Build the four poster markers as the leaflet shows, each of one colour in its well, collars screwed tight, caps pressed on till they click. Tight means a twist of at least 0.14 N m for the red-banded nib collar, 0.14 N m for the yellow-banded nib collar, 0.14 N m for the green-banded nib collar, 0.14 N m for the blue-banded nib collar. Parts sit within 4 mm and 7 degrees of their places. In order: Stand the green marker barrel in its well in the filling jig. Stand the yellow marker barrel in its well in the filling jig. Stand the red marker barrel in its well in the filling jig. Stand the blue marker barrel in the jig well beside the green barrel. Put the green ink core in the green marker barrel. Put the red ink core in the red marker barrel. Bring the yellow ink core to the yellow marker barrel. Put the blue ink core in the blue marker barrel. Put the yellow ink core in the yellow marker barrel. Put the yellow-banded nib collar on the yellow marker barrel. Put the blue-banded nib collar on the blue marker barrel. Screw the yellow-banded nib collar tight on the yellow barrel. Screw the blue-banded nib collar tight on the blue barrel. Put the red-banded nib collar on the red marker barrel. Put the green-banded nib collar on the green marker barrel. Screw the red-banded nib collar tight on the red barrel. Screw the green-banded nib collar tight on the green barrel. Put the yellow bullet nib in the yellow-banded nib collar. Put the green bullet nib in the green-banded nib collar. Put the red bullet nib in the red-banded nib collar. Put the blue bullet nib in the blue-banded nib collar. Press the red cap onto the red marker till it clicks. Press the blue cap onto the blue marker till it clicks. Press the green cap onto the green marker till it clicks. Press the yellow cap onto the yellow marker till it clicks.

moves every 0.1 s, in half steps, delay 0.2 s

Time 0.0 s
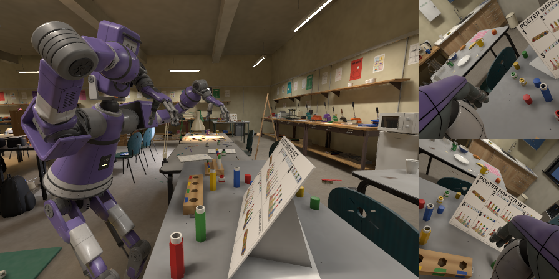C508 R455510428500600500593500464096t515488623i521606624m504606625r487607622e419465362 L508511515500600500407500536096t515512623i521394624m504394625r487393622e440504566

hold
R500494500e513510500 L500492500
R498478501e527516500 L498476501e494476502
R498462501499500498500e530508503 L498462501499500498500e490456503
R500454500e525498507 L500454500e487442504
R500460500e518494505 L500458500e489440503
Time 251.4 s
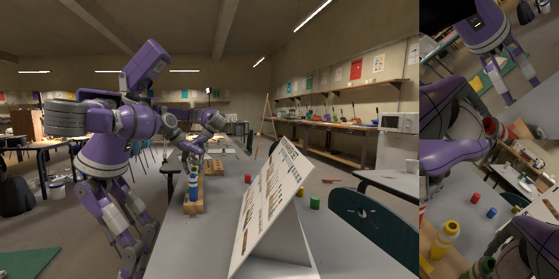C508 R482559432500600500597500526020t519523624i520570626m507545563r490544555e406502373 L481559473499600500600501500019t519477624i514430626m506455563r490456555e480506536

Rm500500506r500499506 Lm500500506r500501505
Rt499500500i499500500m500499505 Lm500499504r500500504
R500498500t499502500r500500503 L500498500t499498500i500502500m500499503r500500503
R500480500t499505500i499496500 L500480500t499496500i500506500
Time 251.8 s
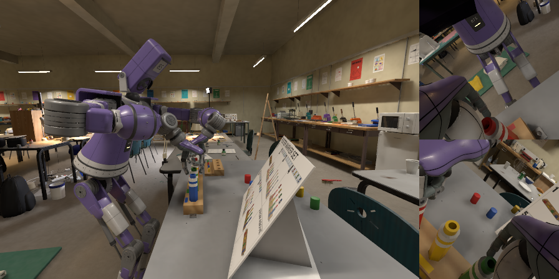C508 R482559432500600500597500525026t516519624i516574625m507544571r490541563e406502373 L481559473499600500600501500025t516481624i515425625m506457571r490459563e480506536

R500458502r500500501 L500458500500498500500t499496500m500500501
R502434514500494500500t500504500i500496500 L502444514500484500500t500496500i500505500
R506420534500484500500t500501500i500498500 L505444530500464500500e504470562
R513424567500476500500t501506499i501493499m500500499r500500499 L511460555500446500500i500504499e500476597
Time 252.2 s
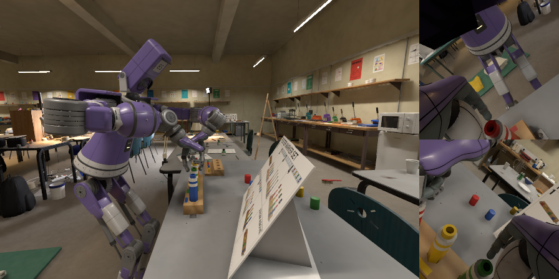C508 R483555432500600500597500525020t515523624i515571625m507543574r490541566e406501373 L481555473500600500600500501020t515478624i515430626m506456574r490459566e480504537

R520440596500470500500t500502500i500498500m500500501r500499500 L515484577500436502500t500501500i500501500e488492626
R523466612500466500500t500505499i500495499m499500500r500500499 L517502590498432502500t500499500i500502500e474502638
R524488620500466500500t499498501i499501501m500500501r500500501 L518512594500430502500t500493499i501507499m500500498r500500498
R524514618500468500500t500499501e595500559 L515518593500432500500t500501500i500500499m499500500r500501500
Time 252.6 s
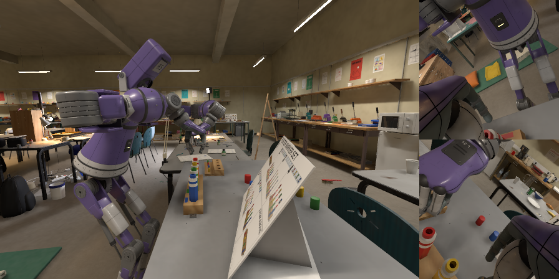C508 R485540446500600500591500541013t515527624i516566625m507543574r490540566e417497376 L483547483500600500593500536016t515476624i515433625m506456574r490459566e480499556

R523534616500466500500e590510566 L518524596500430500500t500500501i500497500m500500501
R520552610500468500500e578524564 L518528596500430500500t500502501m500500501r500500501
R519566604502470500500e571536571 L518532598500430502500
R520578596502472498500e558546567 L516534597500432500500
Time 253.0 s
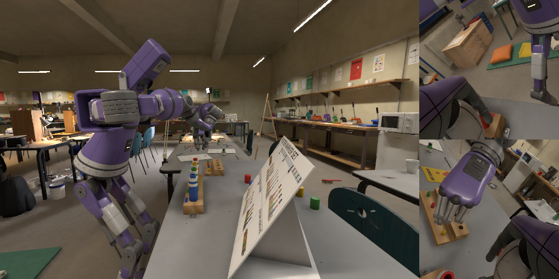C508 R490541471500600499578501563015t515526625i515568626m507543574r490540567e437496389 L486550504500600500562500578014t515475624i516434625m506456574r490460566e469501585

R516584586502474498500e548548567 L517536592500432500500
R516590583502478498500e542548570 L517542592500432500500
R517586578502480498500e534550569 L517544592500432500500
R513572567500484500500 L516550595500432500500
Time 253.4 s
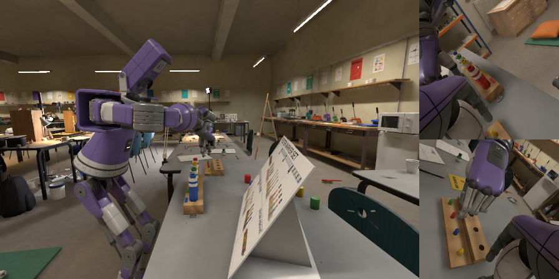C508 R494557493499600500562501578014t515526625i515568626m507543574r490540567e451505404 L490558525500600500514500599015t515475625i516433625m506456574r490460566e451502605

R510550549500490500500 L515552593502438500500
R507528527 L513546579502452500500
L510536557502470498500
R500502500 L508520533500486498500
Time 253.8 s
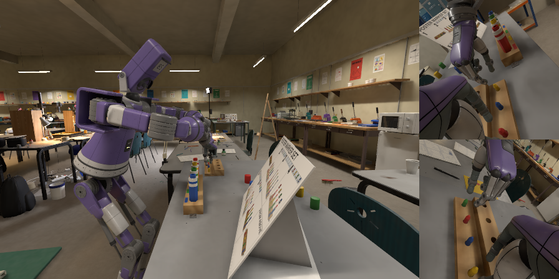C508 R497572507499600499553501585014t515526625i515568626m507543574r490540567e457513418 L494568545499600500465500594015t515475625i516433625m506456574r490460566e434502615

L504506512
hold
hold
hold
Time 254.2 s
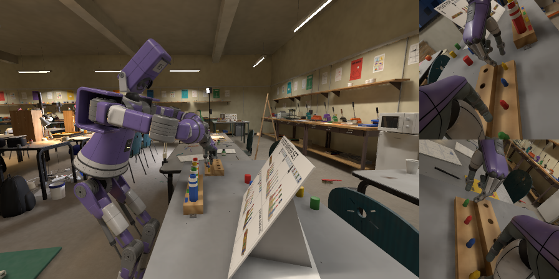C508 R497573508500600500553500585014t515526625i515568626m507543574r490540567e457514419 L496573553500600499452501588015t515475625i516433625m506456574r490460566e429502617

R500508498 L498508500
R498516498 L498518500502500502500
R498524498 L498526500
R500528500t500504500i500495500 L498530500t500495500i499501500
R500528500t500507500i501493500 L500528500t500493500i500504500
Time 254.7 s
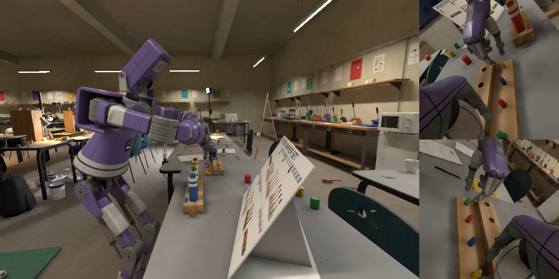C508 R497575508500600500553500585014t515526625i515568626m507543574r490540567e457516419 L495575553500600500452500588015t515475625i516433625m506456574r490460566e430502617

R498522500i501493500 L500522500
R500510500t500506500i501493500 L500510498t500494500i500504500
Rt500506500i501493500 Lt500495500i500504500
R500500500t500506500i501493500 Lt500495499i500504500
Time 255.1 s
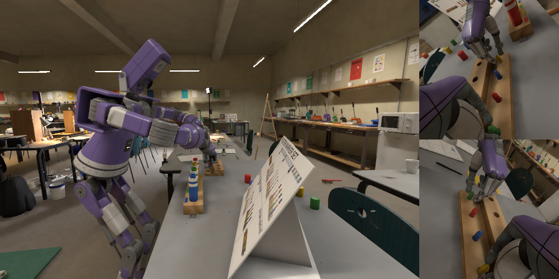C508 R497581508500600500553500585006t515532625i516562626m507543574r490540567e457519419 L495581553500600501452499588008t515469625i515435625m506456574r490460566e432504616

Rt500503498i501495498r500500499 Lt500495499i500504500
Rt500506497i501492496m500500497r500500497 Lt500497500
Rt501507497 Lt500497499i500504499m500500499r500500499
Ri501493498m500500497r500500497 Lt501495498i501505498m500500497r500500497
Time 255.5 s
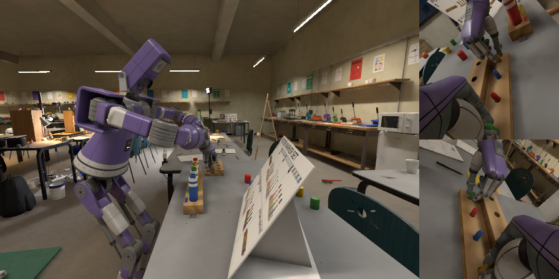C508 R497581508500600500553500585001t515535625i516558627m507543574r490540566e456519420 L495581553500600501452499588001t515464624i515439626m506456574r490460566e432504616

Rm500500497r500500497 Lt500493498i501507498
R500496500 L500496500m500500497r500500497
R499474496m500500497r500500497 L499476496m500500497r500500497
R496446488e501466482 L500450486500502500500m500500497
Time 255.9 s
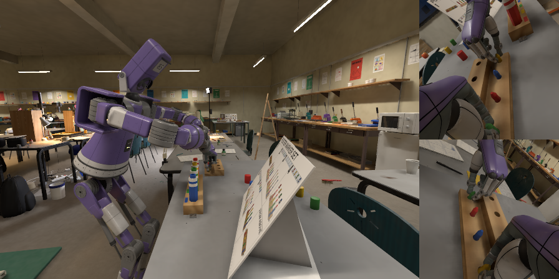C508 R497581508500600500553500585001t515535624i516558626m507543571r490540562e456519420 L495581553500600501452499588000t515463624i516440625m506456572r490460564e432504616

R490422467e493450461 L497436456t501494498m500500497r500499498
R485408446m500501498r500501499e482444442 L491430424498504500500
R482408430500500500500e473444434 L489436407498506500500
R479412422 L490442400
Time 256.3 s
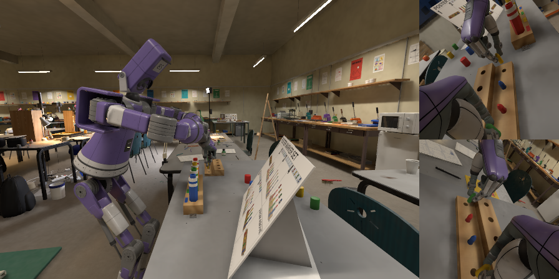C508 R496570505500600500553500585001t515535624i516557626m507543568r490540560e456512415 L495572549500600501453499588000t515463624i516440625m506456568r490459561e431502616

R476416415 L489448394498504500500e563490467
R475422409 L490450392498504498500e572488456
R474432403 L490452390498504498500e576488447
R473442397 L488458391498504500500e576488443
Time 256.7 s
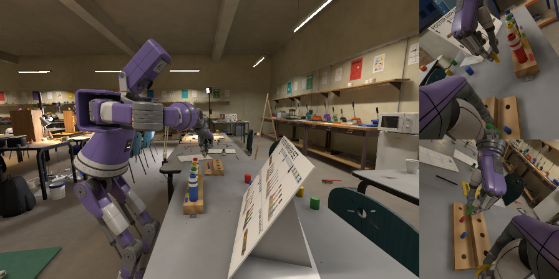C508 R491551489501600500553499585001t515535624i516557626m507544566r490541559e448502400 L492559527500600500456500590000t515463624i516440625m506456567r490459560e442501611

R471452389 L488458389498504500500e578486430
R471462387 L488460391498504498500e572484423
R469478388 L488464391498504498500e567484416
R468490384 L488466389498504500500e564482406
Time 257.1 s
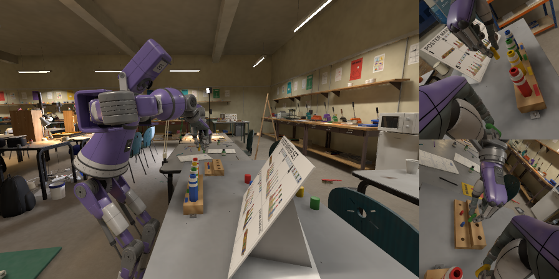C508 R486538466501600500553499585001t515535624i516557626m507544566r490541559e432496384 L490549503500600499459501591000t515463624i516440625m506456567r490459560e459498598

R468508384 L487466387498504500500
R468524384 L487470387498506498500
R472536391 L488472389
R472548391 L487474385498504498500e530480390
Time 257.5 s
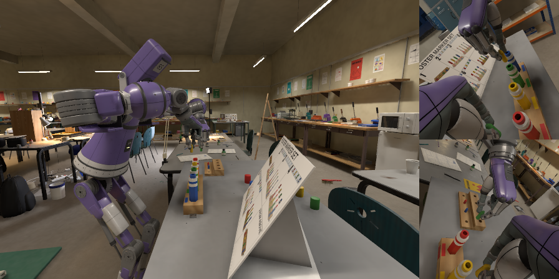C508 R479536442501600500553499585001t515535624i516557626m507544566r490541559e411497374 L487542479500600498461502592000t515463624i516440625m506456567r490459560e473494577

R473550397 L487480385498504498500e520480391
R473546401 L487488385498506498500e512488391
R477532423 L488502391498506498500
R485514446 L490514400498504498500
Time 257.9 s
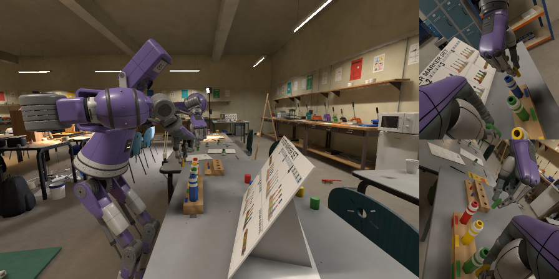C508 R472545418500600500553499585001t515535624i516557626m507544566r490541559e393499371 L484536454501600497465503594000t515463624i516440625m506456567r490459560e480491553

R493504471 L494532438
L498542476498502498500
L502528498
L502510502
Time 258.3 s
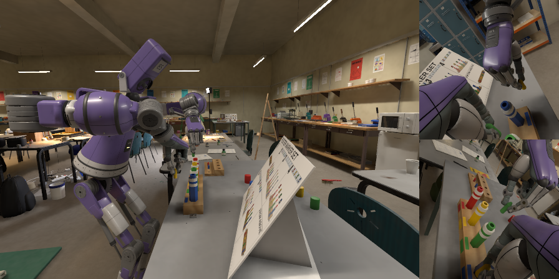C508 R469550405500600500553499585001t515535624i516557626m507544566r490541559e387499370 L482539433501600497468504595000t515463624i516440625m506456567r490459560e480493533

hold
hold
L500506502498500500500
L500510502496500501500
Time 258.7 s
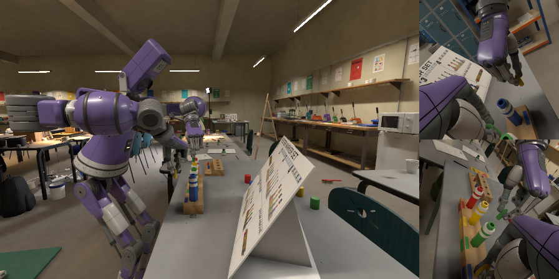C508 R469550405500600500553500585001t515535624i516557626m507544566r490541559e387499370 L482543433502600496468505595000t515463624i516440625m506456567r490459560e480495533

L500516502494500501500
L500520502494500501500
L500522502e501510506
L500520500498500500500
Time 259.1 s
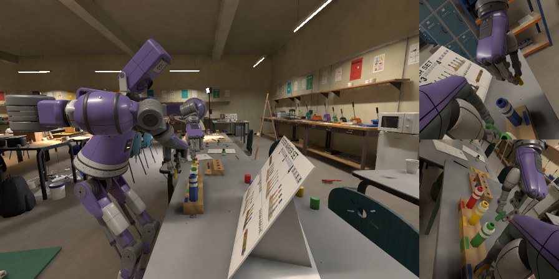C508 R469549405500600500553500585001t515535624i516557626m507544566r490541559e387499370 L482545433501600493468507595000t515463624i516440625m506456567r490459560e481497535

L500516500
L500512500
L500508500
Rt502506499
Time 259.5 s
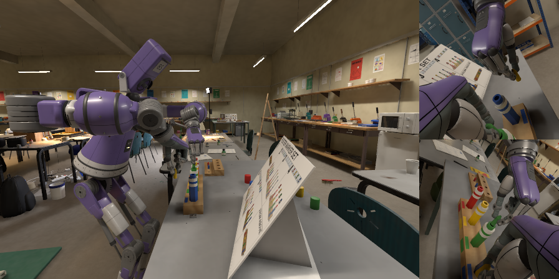C508 R469550405500600500553500585001t515535624i516557626m507544566r490541559e387499370 L482549433501600491468509594000t515463624i516440625m506456567r490459560e481500536

hold
hold
L500504500
L500510500
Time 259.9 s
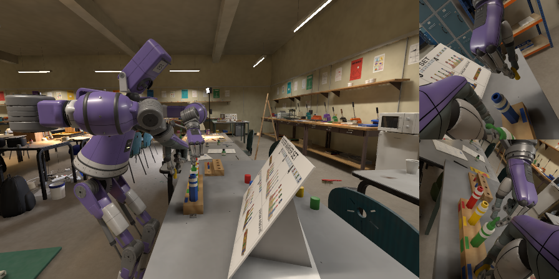C508 R469549405500600500553500585001t516534625i516557626m507544566r490541559e387499370 L482550433501600491468509594000t515463624i516440625m506456567r490459560e481500536

L500512500
Rt500506498 L500510500
L500506500
hold
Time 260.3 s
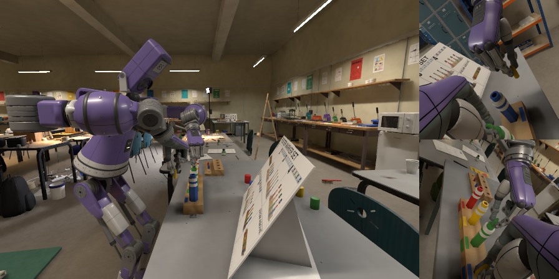C508 R469550405500600500553500585001t517534625i516557626m507544566r490541559e387499370 L482552433501600491468509594000t515463624i516440625m506456567r490459560e481501536

hold
Lt501495499i501504499m500500499r500500499
Lt500498500i500502500
Lt500501500i500499500m500500501r500500501
Lt500501500i500499500m500500501r500500501
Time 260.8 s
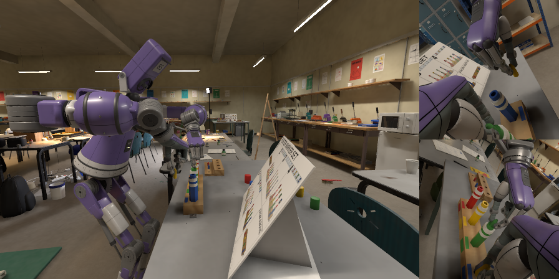C508 R469549405500600500553500585001t516534625i516557626m507544566r490541559e387499370 L482552433501600491468509594000t515463625i516440626m506456567r490459559e481502536

Lt500502500i500498500
Lt500502500i499497500
Lt500507500i499495500m500500501r500500501
Lt500508500i500494500m500501503r500501503
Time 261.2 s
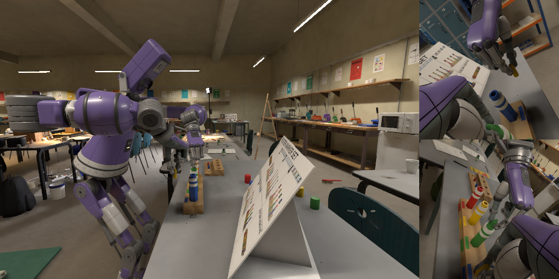C508 R469549405500600500553500585001t516534625i516557626m507544566r490541559e387499370 L482552433501600491468509594003t515465625i516438626m507456568r490459560e481502536

Li500496500m500501504r500501504
Lt500504500r500501504
Rt499506498 Lm500500502
Lm500500502
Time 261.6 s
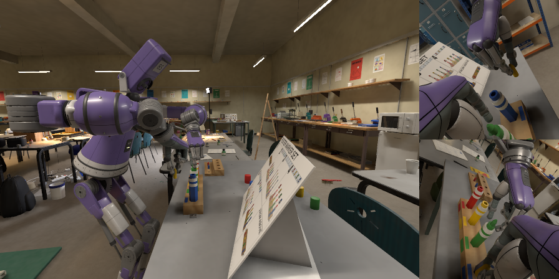C508 R469549405500600500553500585001t516534625i516557626m507544566r490541559e387499370 L482552433501600491468509594013t515473625i515433626m507457571r490460564e481502536

Lr500500501
Lm500499502
hold
hold
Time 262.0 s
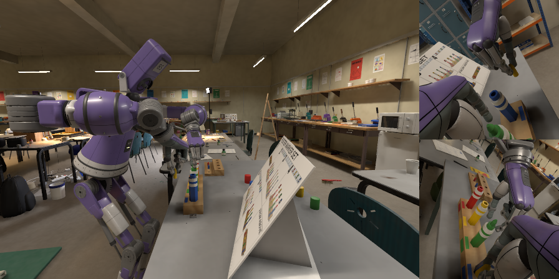C508 R469549405500600500553500585001t515534624i516557626m507544566r490541559e387499370 L482552433501600491468509594015t515474625i515432626m507457573r490460566e481502536

L500496500
L500474500
L501452508
L505448540502496500500
L509458578504494501500e502466571
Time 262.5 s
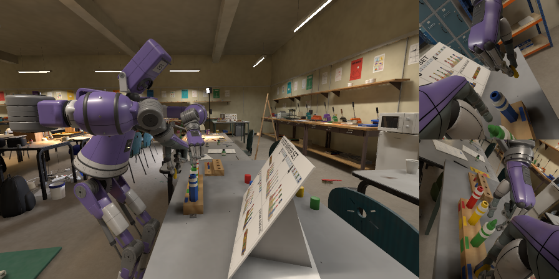C508 R469550405500600500553500585001t515534624i516557626m507544566r490541559e387499370 L482550433501600491468509594015t515474625i515432626m507456574r490460566e481501536

L515476605502494502500e496474600
L518500619502494502500
L517516625504494501500
L515524625504494501500
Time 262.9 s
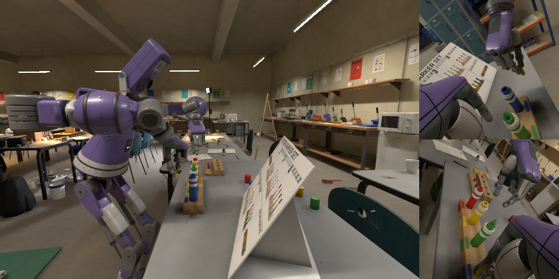C508 R469549405500600500553500585001t515534624i516557626m507544566r490541559e387499370 L484541448501600492465508593015t515474625i515432626m507456574r490460566e481494549

L514528623504494501500e461510610
L516534621505494503500e453510607
L516538621505496503500e444514603
L516540621504496501500e435514598
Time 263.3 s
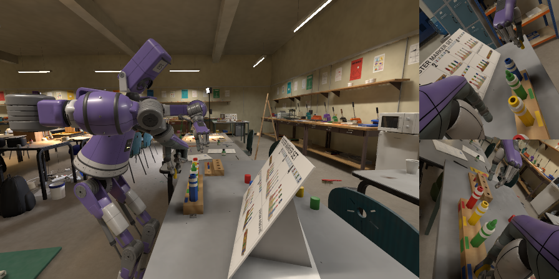C508 R469550405500600500553500585001t515534624i516557626m507544566r490541559e387499370 L487545475501600494461506592015t515474625i515432626m507456574r490460566e474497575

L515544615504494501500e433514584
L515550615504494501500e428514579
L514552611504494501500e430512566
L515556613504494501500e429514558
